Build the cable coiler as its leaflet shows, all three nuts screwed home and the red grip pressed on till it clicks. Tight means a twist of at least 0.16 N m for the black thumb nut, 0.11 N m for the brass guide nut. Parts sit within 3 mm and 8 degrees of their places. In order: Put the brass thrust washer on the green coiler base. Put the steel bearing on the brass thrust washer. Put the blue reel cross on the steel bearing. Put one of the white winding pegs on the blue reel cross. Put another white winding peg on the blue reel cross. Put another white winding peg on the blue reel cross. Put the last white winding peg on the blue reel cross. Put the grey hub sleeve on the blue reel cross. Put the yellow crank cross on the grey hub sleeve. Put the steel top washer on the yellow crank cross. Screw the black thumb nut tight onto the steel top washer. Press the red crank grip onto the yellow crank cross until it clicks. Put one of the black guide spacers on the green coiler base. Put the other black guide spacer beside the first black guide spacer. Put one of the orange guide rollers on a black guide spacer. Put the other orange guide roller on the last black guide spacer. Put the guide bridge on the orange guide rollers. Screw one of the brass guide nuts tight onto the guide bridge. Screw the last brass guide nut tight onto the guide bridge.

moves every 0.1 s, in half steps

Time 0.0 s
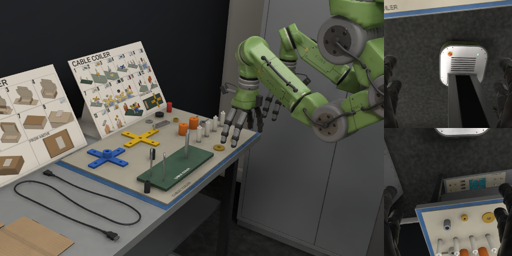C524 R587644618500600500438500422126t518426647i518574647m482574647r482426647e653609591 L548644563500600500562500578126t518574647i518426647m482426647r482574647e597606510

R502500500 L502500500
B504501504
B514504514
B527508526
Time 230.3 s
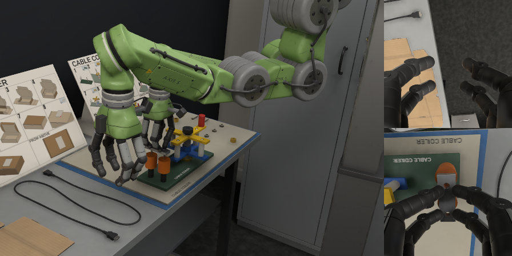C524 R485650551500600500447500415008t518488645i518513645m482513645r482485645e556598581 L471618452500600500576500435035t518525647i518475647m482475647r482525647e534578491

R506492501
hold
hold
R502498500
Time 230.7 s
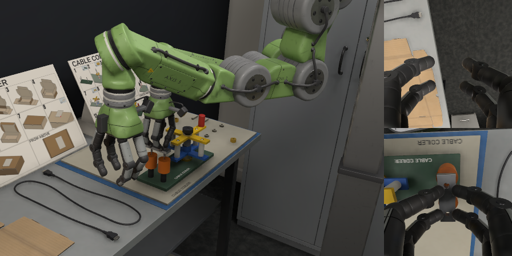C524 R486650551500600500447500415008t518488645i518513645m482513645r482485645e557598581 L471618452500600500576500435035t518525647i518475647m482475647r482525647e534578491

hold
hold
R504500502
hold
R504502502
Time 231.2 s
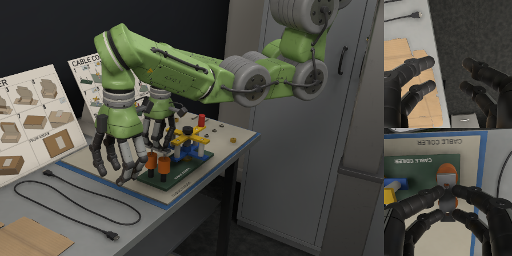C524 R486650551500600500447500415008t518488645i518513645m482513645r482485645e557598581 L471618453500600500576500435035t518525647i518475647m482475647r482525647e534578491

R504504500
R502506500
R502506502
R504508502
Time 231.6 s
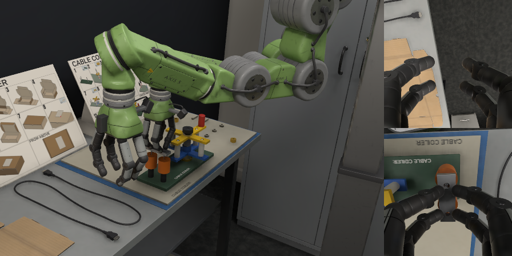C524 R486651551500600500447500415008t518488645i518513645m482513645r482485645e557598581 L471618452500600500576500435035t518525647i518475647m482475647r482525647e534578491

R504512502
R502514502
R502514502
R504512502
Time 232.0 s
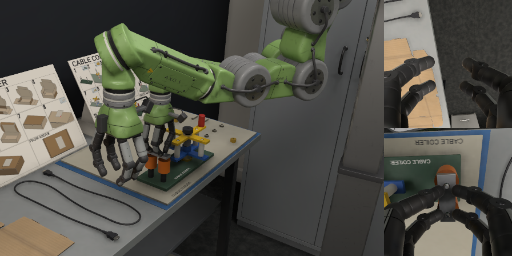C524 R486654551500600500447500415008t518488645i518513645m482513645r482485645e557599581 L471618453500600500576500435035t518525647i518475647m482475647r482525647e534578491

R504510502
Re496490498
hold
R502500502
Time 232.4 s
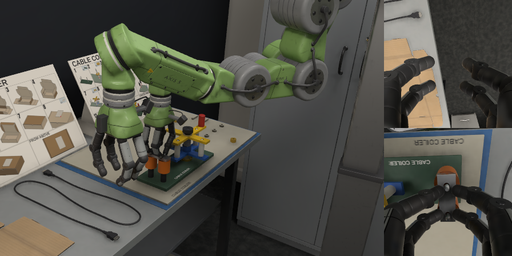C524 R486656551500600500447500415008t518488645i518513645m482513645r482485645e557599581 L471618452500600500576500435035t518525647i518475647m482475647r482525647e534578491

hold
Ri500478489r500523489 Li500501500m500501500
Rt500508496i500486493m500486493r500516493 Lt500496499i500506499m500506499r500494499
Rt500496500i500501499m500501499r500501499 Lt500498500i500501500m500501500r500499500
Rt500487501i500512501m500512501r500490501 Lt500499500
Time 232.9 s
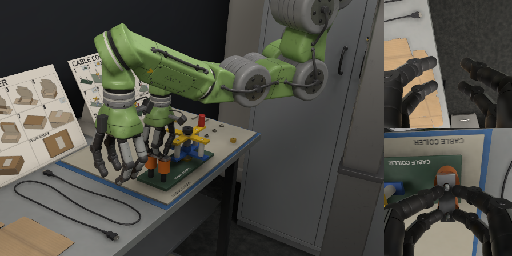C524 R486656551500600500447500415010t518487645i518513645m482513645r482485645e557599581 L471618452500600500576500435030t518523646i518478646m482478646r482522646e534578491

Rt500485502i500515502m500514502r500488501
Rt500486502r500487502
R502496502t500495501i500505501r500494501
R502488504t501500500i500501500m500502500r500499500
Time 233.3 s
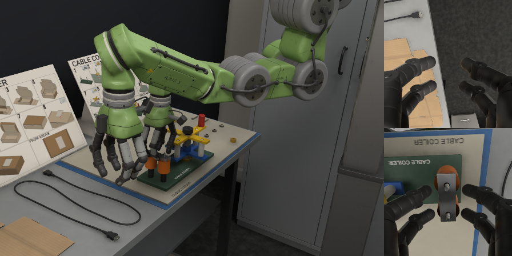C524 R486656551500600500447500415038t518472647i518526647m482526647r482473647e557599581 L471618452500600500576500435032t518524646i518476647m482477647r482523646e534578491

R501478510500502500500t500502500 L502498504
R495466529500506500500 L497500510
R490458550500510500500 L491500521
R484466581500518500500 L481502543500502500500
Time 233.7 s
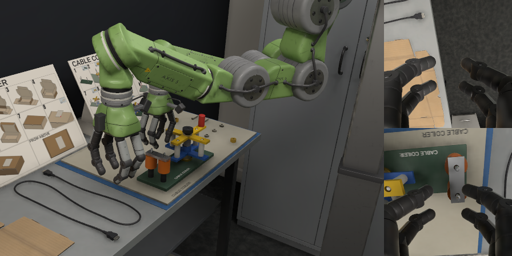C524 R484648559499600500442499419036t518474647i518526647m482526647r482474647e557598583 L469619456500600500576500435032t518524646i518476647m482477647r482524646e534579492

R481480607500524500500 L470508564500504500500
R485492621500526498500 L458512588500506500500
R488496620500528498500 L455512606500506502500
R494496620502528500500 L458512616500506502500
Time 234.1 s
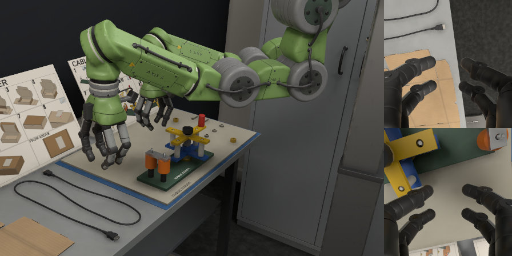C524 R480646585500600499426499432036t518474647i518526647m482526647r482474647e556598594 L460622476500600500573500432032t518524646i518476647m482477647r482524646e530582498

R503498621502528500500 L464512617500506500500
R509498620502528500500 L472512620502506500500
R515498619502526500500 L481514623502506502500e489510542
R522498618502526500500 L487514624502506502500
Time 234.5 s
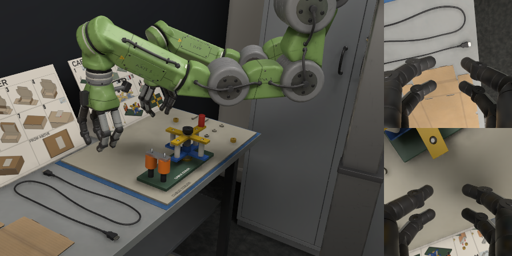C524 R482646611500600500414500449036t518474647i518526647m482526647r482474647e557599604 L453625503500600500570500429032t518524646i518476647m482477647r482524646e527584507

R529498619500528500500 L493514626500506502500
R532498617500528500500 L501514625500506502500
R540498614502528500500 L509512624502506500500
R546498611502528500500 L517512625502508500500
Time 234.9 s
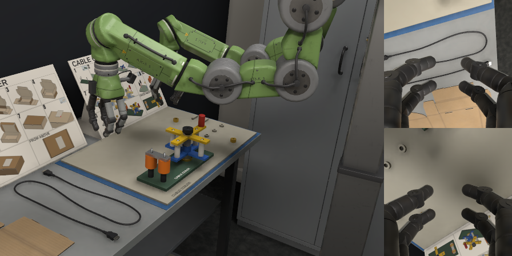C524 R489646637500600499405500469036t518474647i518526647m482526647r482474647e561600614 L453628530500600499567499426032t518524646i518476647m482477647r482524646e526587517

R552498609502528500500 L523514624502508502500
R557498606502528500500 L531514621502506502500
R563498603502528500500 L539512618502506500500
R568498598500528500500 L546512615502506500500
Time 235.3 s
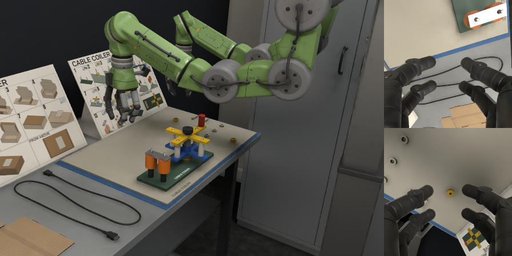C524 R502646660499600500401499490036t518474647i518526647m482526647r482474647e567601622 L460632557500600499563499422032t518524646i518476647m482477647r482524646e528591527

R574498594500528500500e515504520 L552514613502506500500e515508540
R579498589502530498500 L558514610502506500500
R583498585502530498500 L563512607502506500500
R588498580502528500500 L571512602502506500500
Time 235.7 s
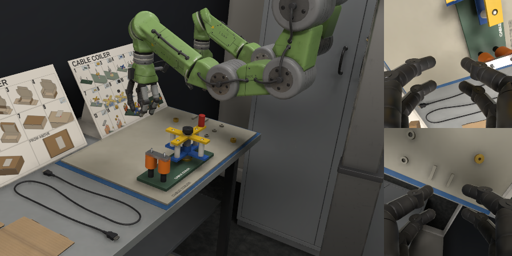C524 R519646680500600500401500512036t518474647i518526647m482527647r482474647e574602629 L473635582500600499559499420032t518524646i518476647m482477647r482524646e532593536

R592496575502528500500 L576514597502506500500
R595496569500530498500 L582514591502506500500
R600498562500530498500 L587512586502506500500
R604498558502530498500 L593512581502506500500
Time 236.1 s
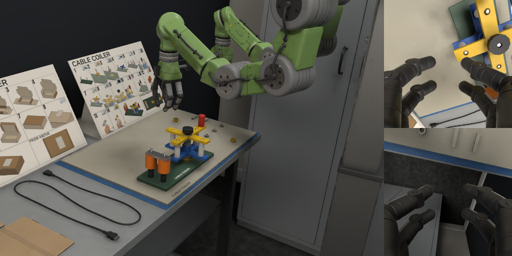C524 R541646696499600499406500534036t518474647i518526647m482526647r482474647e582603634 L491638602499600499556500417032t518524646i518476647m482477647r482524646e538596544

R605496552502530500500 L596512577502506500500
R608496543500530500500 L601514570502506500500
R611498537500530498500 L603516564502506500500
R615498532502530498500 L604528556502506498500
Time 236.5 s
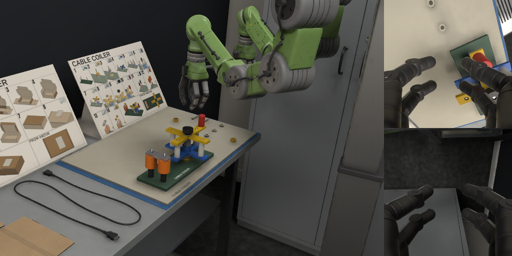C524 R565646706499600499416500555036t518474647i518526647m482527647r482474647e591604637 L514642618499600499552500414032t518524646i518476647m482477647r482524646e546598551

R616498526502530498500 L605540550502506498500
R617496518500530498500 L602556542
R616496512500530498500 L597566535502504500500
R617498504500530498500 L596572529502506500500
